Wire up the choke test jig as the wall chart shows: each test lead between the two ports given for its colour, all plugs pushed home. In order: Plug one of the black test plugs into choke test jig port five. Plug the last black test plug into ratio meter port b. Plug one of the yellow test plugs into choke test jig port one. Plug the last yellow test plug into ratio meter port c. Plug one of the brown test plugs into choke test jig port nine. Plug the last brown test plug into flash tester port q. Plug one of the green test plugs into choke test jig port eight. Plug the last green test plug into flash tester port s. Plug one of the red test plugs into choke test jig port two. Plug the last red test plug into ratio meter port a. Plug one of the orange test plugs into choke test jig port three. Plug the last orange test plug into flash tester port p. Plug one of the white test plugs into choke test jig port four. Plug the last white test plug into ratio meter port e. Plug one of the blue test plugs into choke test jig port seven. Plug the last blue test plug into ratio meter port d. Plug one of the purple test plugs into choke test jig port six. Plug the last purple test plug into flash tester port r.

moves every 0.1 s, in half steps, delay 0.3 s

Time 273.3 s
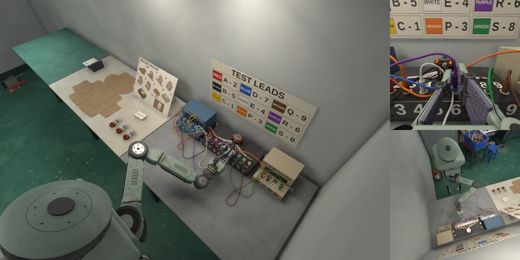C550 R539755420568501573573500432010e417721402

hold
hold
R498500501
hold
R498506501
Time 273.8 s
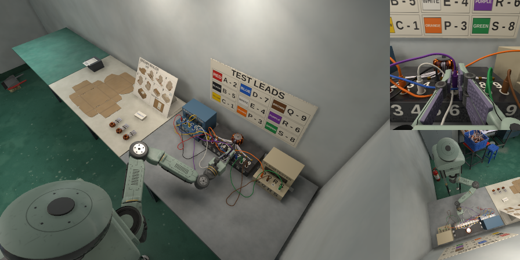C550 R540755420569501573573500431010e418722402

R498510501
R498516501
R498518501
R499520503
R499520503
R499522503
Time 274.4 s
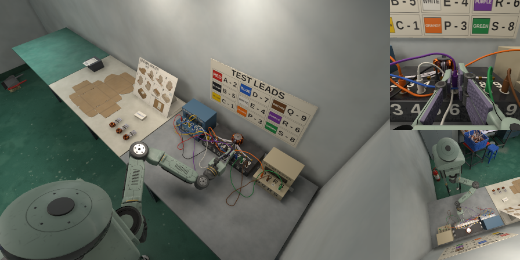C550 R540756420569500573573500431010e418723402

R499524503
R499526503
R499526503
R499526503
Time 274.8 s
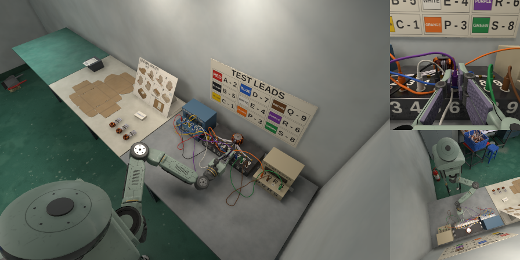C550 R540757420569499573573499431010e418725402

hold
hold
R499510503496500506510
R499500503496500506511
